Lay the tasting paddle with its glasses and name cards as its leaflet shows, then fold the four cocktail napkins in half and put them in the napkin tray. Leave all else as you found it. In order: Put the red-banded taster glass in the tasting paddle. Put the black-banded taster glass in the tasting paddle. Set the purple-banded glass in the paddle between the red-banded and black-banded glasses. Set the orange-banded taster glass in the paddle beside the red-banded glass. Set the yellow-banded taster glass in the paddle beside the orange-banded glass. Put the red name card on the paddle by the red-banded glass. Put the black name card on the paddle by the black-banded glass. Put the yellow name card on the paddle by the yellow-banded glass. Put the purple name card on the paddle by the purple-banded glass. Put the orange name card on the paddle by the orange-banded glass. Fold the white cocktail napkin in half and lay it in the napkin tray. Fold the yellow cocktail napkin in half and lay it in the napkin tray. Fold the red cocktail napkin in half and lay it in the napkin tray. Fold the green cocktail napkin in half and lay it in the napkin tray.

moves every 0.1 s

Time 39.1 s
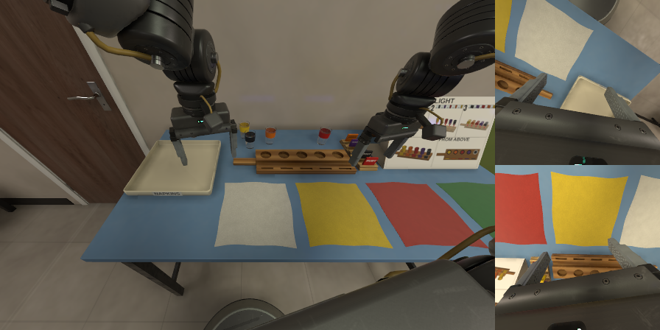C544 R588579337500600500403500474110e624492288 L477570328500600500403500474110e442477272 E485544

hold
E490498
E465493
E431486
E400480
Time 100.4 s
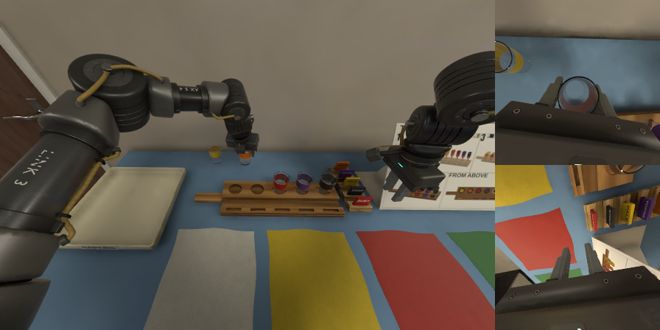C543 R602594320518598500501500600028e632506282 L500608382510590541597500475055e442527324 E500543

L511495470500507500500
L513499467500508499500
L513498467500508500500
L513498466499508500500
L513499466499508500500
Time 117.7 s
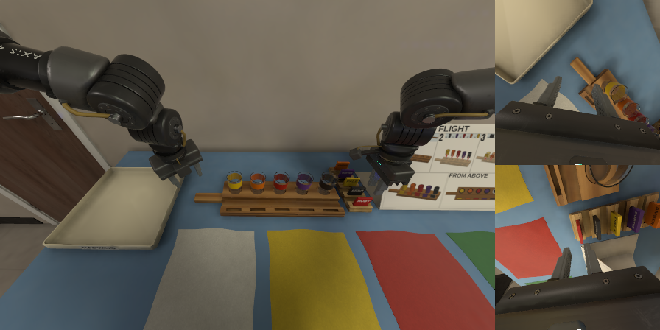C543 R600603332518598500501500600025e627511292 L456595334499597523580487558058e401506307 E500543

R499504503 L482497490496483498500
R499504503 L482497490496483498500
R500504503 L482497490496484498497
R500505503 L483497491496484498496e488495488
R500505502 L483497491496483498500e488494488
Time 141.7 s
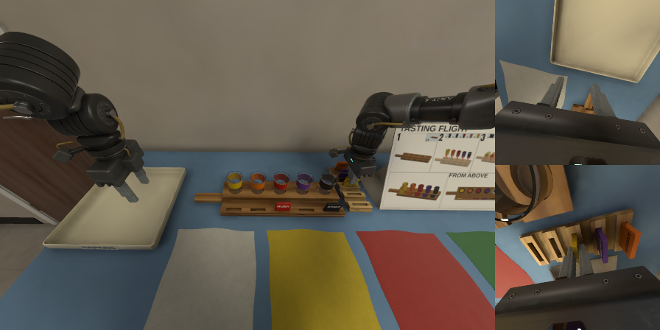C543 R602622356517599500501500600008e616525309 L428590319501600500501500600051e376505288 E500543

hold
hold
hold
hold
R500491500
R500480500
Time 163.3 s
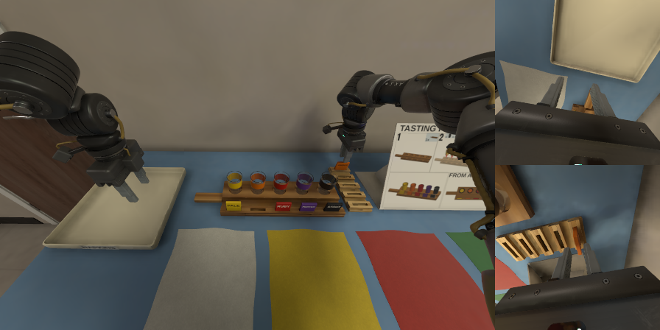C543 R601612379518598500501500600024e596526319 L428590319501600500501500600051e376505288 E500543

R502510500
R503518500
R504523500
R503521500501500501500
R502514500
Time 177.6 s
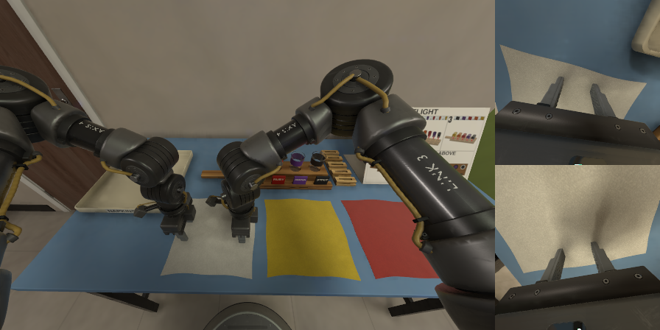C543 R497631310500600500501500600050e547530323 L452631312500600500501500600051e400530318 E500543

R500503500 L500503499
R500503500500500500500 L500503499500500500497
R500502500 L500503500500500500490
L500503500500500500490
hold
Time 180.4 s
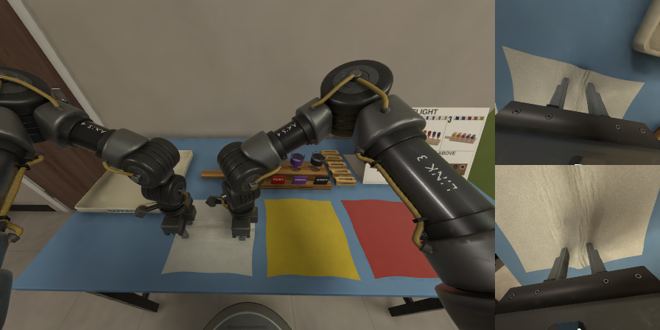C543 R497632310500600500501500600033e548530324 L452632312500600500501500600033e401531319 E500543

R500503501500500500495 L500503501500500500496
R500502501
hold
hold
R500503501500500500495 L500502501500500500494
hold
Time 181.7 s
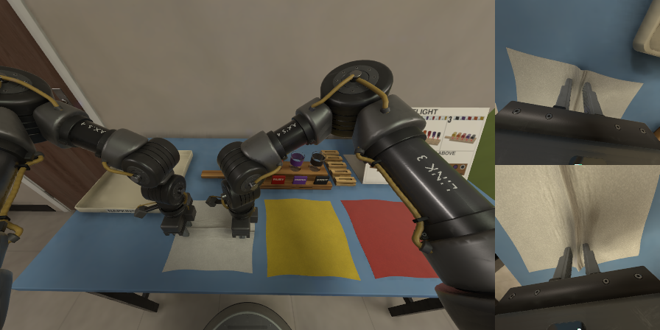C543 R497632310500600500501500600021e548530324 L452632312500600500501500600021e401531319 E500543

L500503501
R500502500
hold
R500502501500500500495 L499503500500500500495
L499502500
hold
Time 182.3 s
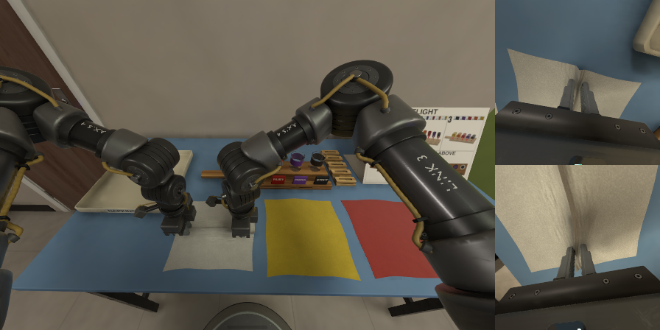C543 R497632310500600500501500600013e548530324 L452632312500600500501500600013e401531319 E500543

hold
R500503501500500500496 L500503501500500500496
hold
R500502500
hold
R500502501500500500497 L500502501500500500497
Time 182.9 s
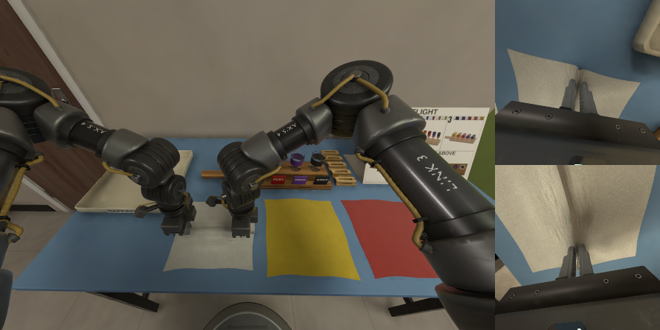C543 R497632310500600500501500600008e548530324 L452632312500600500501500600009e401531319 E500543

R500503501
R500503501500500500505 L499503500
R500502501
R500502501500500500495 L499503500500500500495
hold
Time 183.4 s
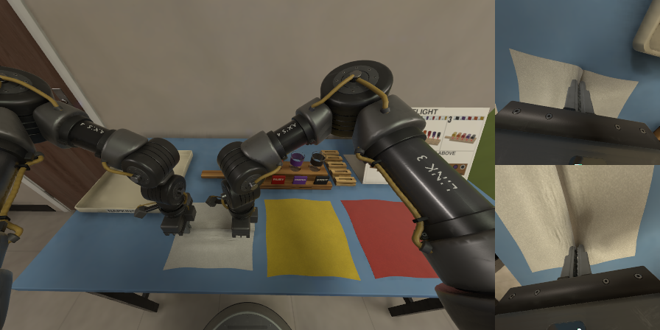C543 R497632310500600500501500600004e548530324 L452632312500600500501500600002e401531319 E500543

hold
L500502500
hold
hold
L499503501
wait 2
R500503501
L500502500
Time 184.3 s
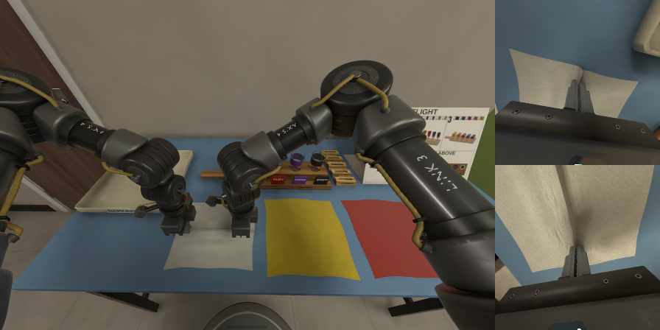C543 R497632310500600500501500600002e548530324 L452632312500600500501500600002e401531319 E500543

hold
hold
R501497500 L499497500
R501491500 L499491500
R500483500 L500483501
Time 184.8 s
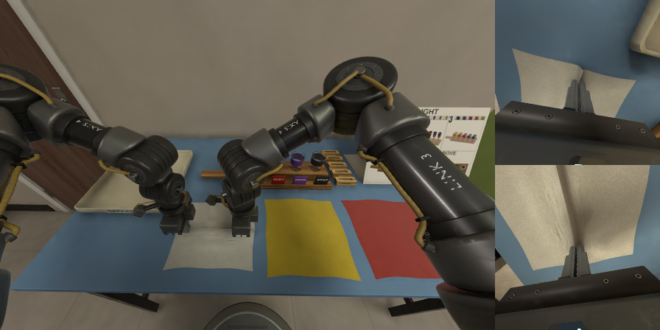C543 R497629310500600500501500600002e548529323 L452629311500600500501500600002e400529318 E500543

R500478500 L500477500
R501475500 L500475499
R501475500 L500475500
R500476500 L500475500499500500500
R500476500 L499476500
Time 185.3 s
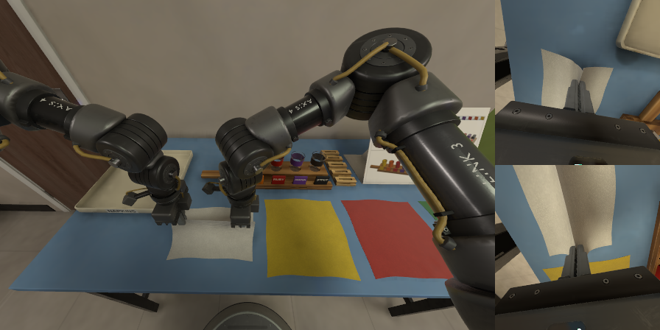C543 R497616310500600500501500600002e551520321 L452616311500600500501500600002e398519313 E500543

R500475500 L499476500
R501476500 L500476500e497479488
R501476500 L500475500
R501476500 L500475500
R500475500 L500475500
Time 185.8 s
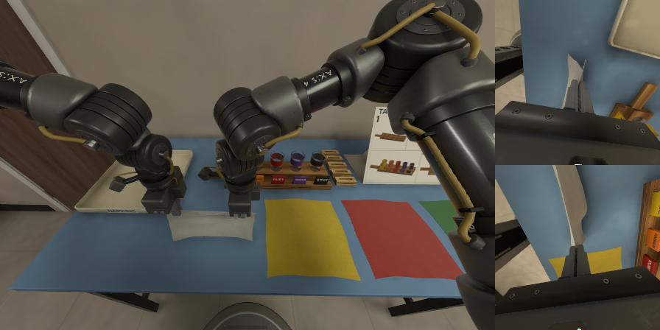C543 R497603310500600500501500600002e554511317 L452603312500600500501500600002e396509307 E500543

R500476500 L499476500
R501478500 L499478500
R501481500501500500500e503484491 L500481500
R501485500 L500486500
R501489500 L500489500
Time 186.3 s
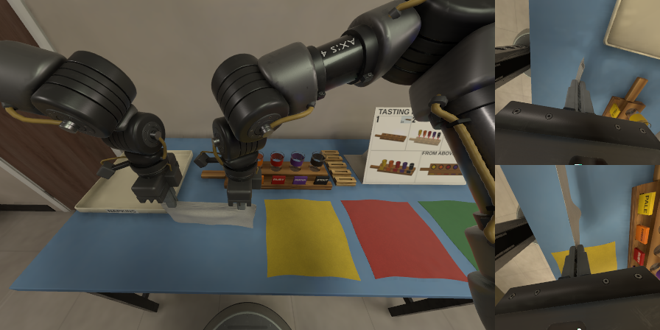C543 R497594310499600501501499600002e556503313 L452594312500600500501500600002e394503302 E500543

R500495500
hold
hold
R501500500 L500500500
hold
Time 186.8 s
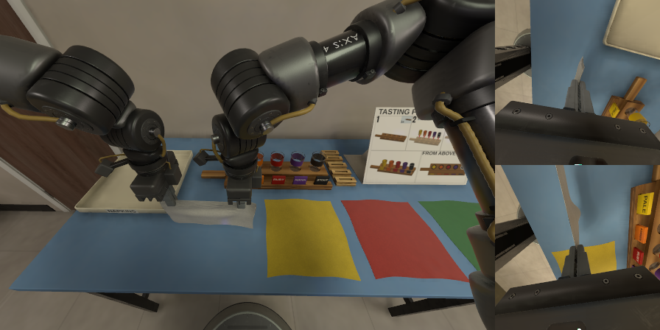C543 R497593310499600501501499600002e556502312 L452593312500600500501500600002e394502301 E500543

hold
hold
hold
L499500500
hold
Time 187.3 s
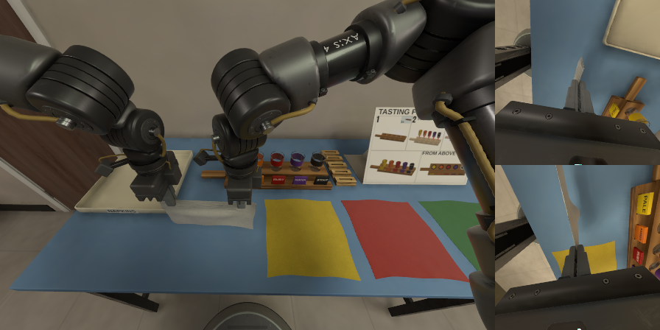C543 R497593310499600501501499600002e556502312 L452593312500600500501500600002e394502301 E500543

hold
B500500501
B500500505
B500500513
B500500523
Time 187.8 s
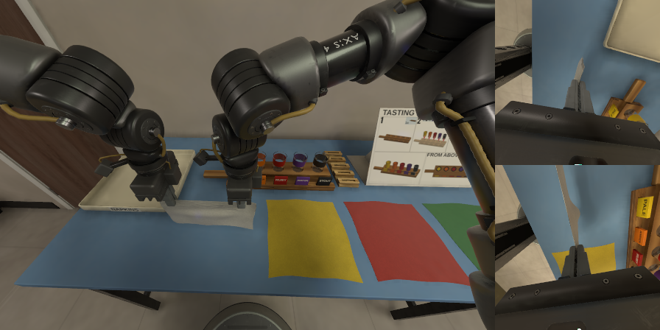C543 R497593310499600501501499600002e557502312 L452593312500600500501500600002e395502302 E500543

R499500499 B500500531
B500500538
B500500546
R500500500 B500500553
L499500499 B500500560
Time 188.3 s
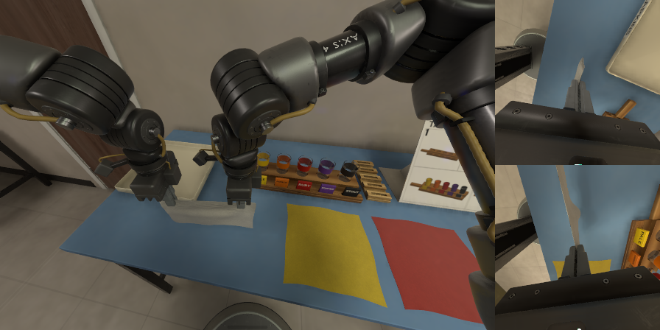C543 R497593310499600501501499600002e558502311 L452593312500600500501500600002e396502303 E500543

L498500499 B500500564
B500500570
B500500574
B500500579
B500500580
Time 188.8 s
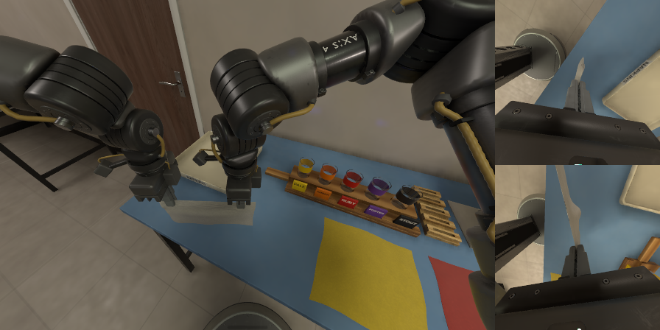C543 R497593310499600501501499600002e559502311 L452593311500600500501500600002e397502304 E500543

B500500583
B500500584
R500499500 B500500585
B500500583
R500500499 B500500581
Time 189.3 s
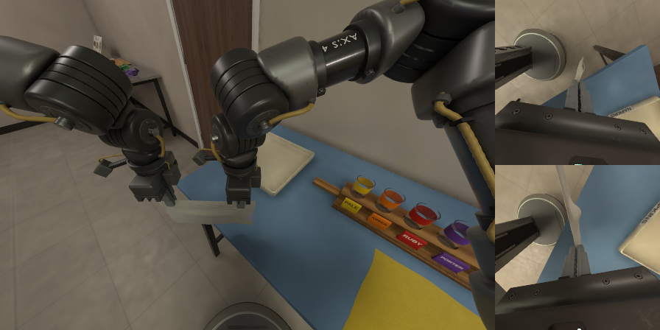C543 R497593310500600501501499600002e559502311 L452593311500600500501500600002e397502304 E500543

B500500580
B500500578
B500500573
B500500568
B500500561
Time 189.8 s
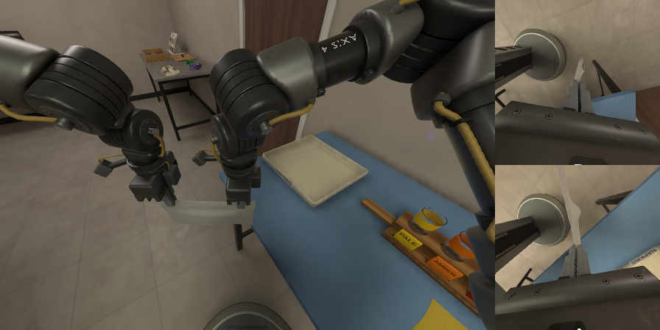C543 R497593310500600501501499600002e556502312 L452593311500600500501500600002e394502301 E500543

B500500556
B500500549
R501500500 B500500541
B500500533
R502500500 B500500526
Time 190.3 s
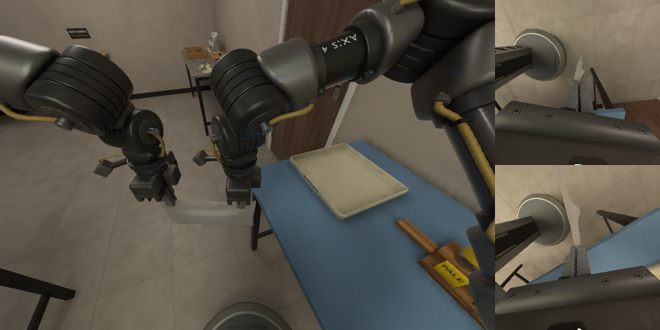C543 R497593310500600501501499600002e557502312 L452593311500600500501500600002e395502302 E500543

L501500500 B500500517
R502499500 L502500501 B500500509
B503500502
B512500500
R501501501 B524500500
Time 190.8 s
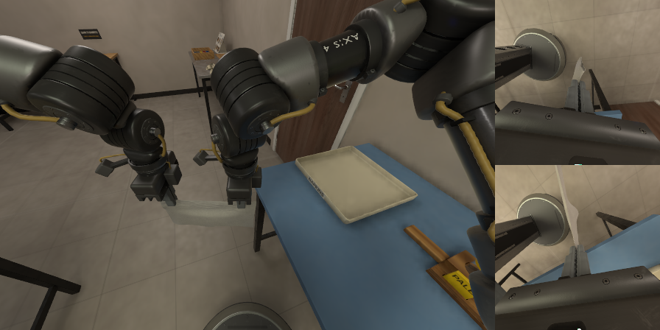C543 R497592311499600501501499600002e556502312 L452592312500600500501500600002e394502301 E500543

L499501503 B536500500
B546500500
B554500500
B560500500
B564500500
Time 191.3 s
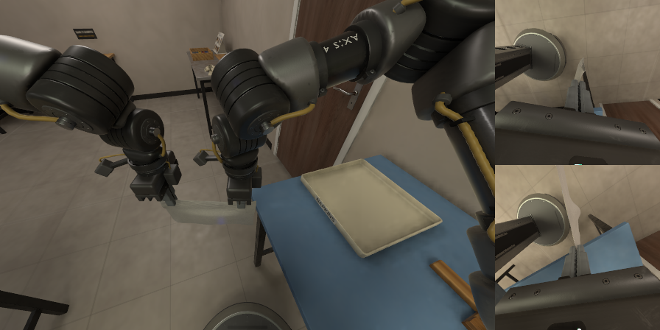C543 R497593310499600501501499600002e556503309 L452593312500600500501500600002e394502298 E500543

B566500500
B567500501
B562500501
B557500501
B549500500
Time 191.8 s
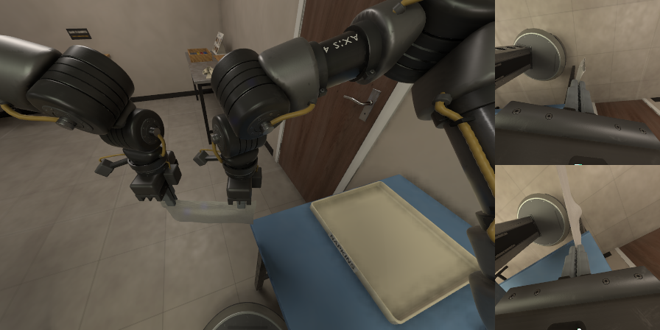C543 R497593310499600500501500600002e557502309 L452593311500600499501501600002e394502297 E500543

B540500500
B529500500
B517500500
B506500499
B501500493
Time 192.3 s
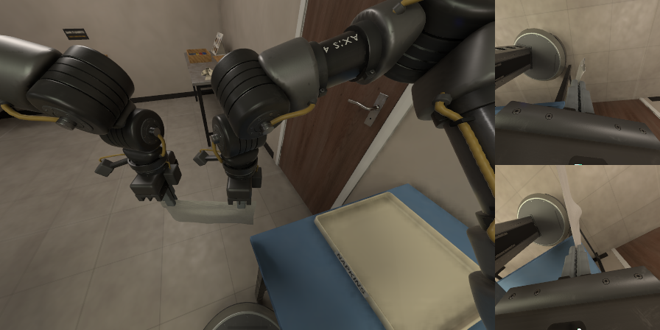C543 R497593310499600500501500600002e556502312 L452593312500600499501501600002e394502300 E500543

B499500485
B499500475
B500500466
R502500501 L501500501 B500500456
B500500449
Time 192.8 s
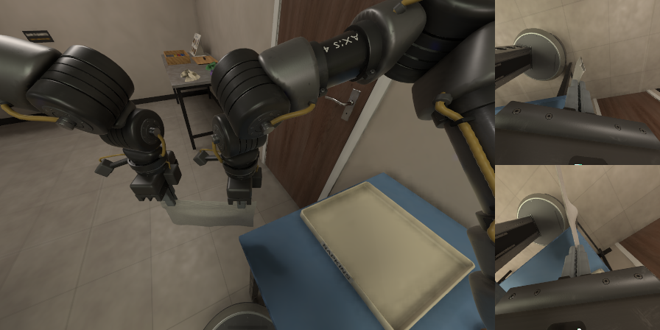C543 R497593310499600501501499600002e555502313 L452593312500600499501501600002e393502298 E500543

L501499499 B500500441
B500500436
L501500501500501500500 B500500430
B500500426
R501500500 B500500421
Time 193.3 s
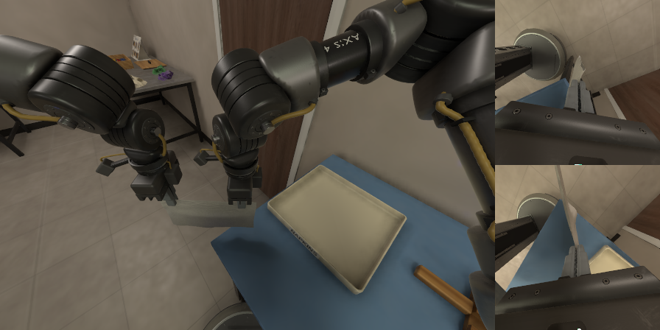C543 R497593310500600501501499600002e554502314 L452593312500600499502501600002e392502297 E500543

B500500419
B500500419
R501500499 B500500417
B500500416
B500500418
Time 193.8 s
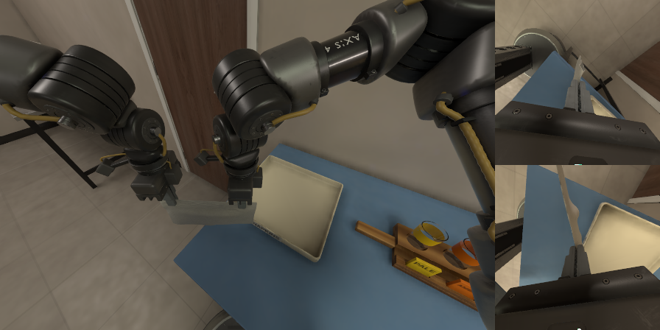C543 R498593310499600501501499600002e554502314 L452593312500600499502501600002e392502298 E500543

B500500423
B500500426
B500500431
B500500435
B500500441
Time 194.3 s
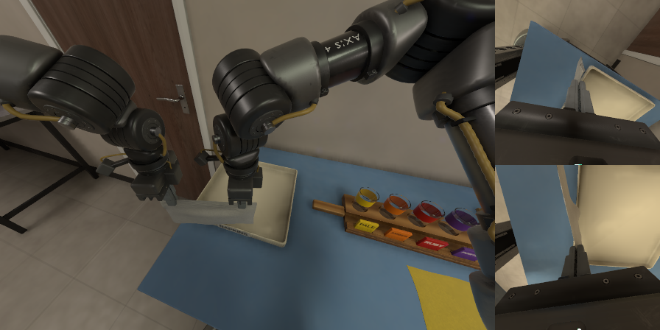C543 R498593310499600501501499600002e557502312 L452593312500600500502500600002e395502301 E500543

B500500450
L499500499 B500500458
R499499500 L498500499 B500500466
B500500474
R499500500 B500500483
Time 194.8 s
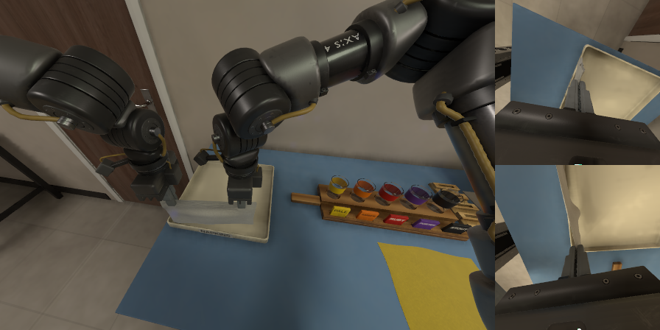C543 R497593310499600501501499600002e556502313 L452593312500600500502500600002e394502300 E500543

L498500499500499500500
hold
hold
hold
hold
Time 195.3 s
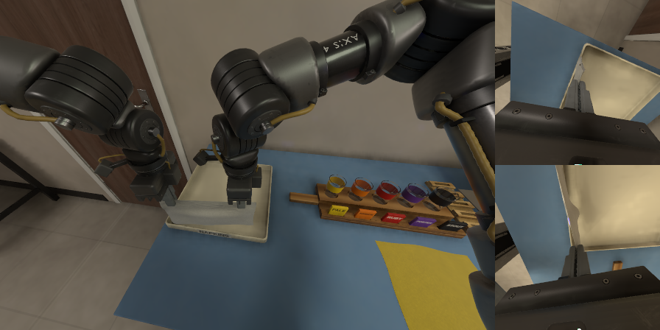C543 R497593310499600501501499600002e557503313 L452593312501600500501500600002e394502301 E500543

hold
R500500500 L500500500
hold
hold
hold
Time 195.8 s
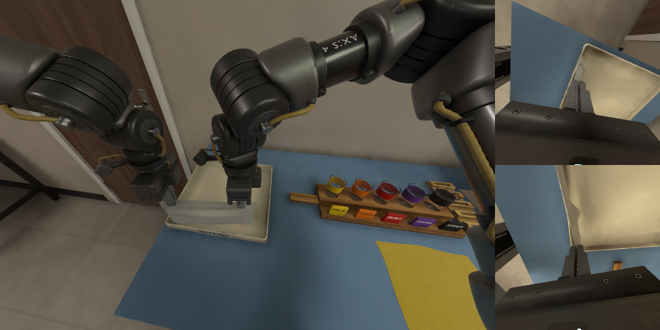C543 R497593310499600501501499600002e556503312 L452593312501600500501500600002e394502301 E500543

hold
hold
hold
hold
R502499507501501500500 L502499508501501500500
R504499515501502500500 L503499517501502500500
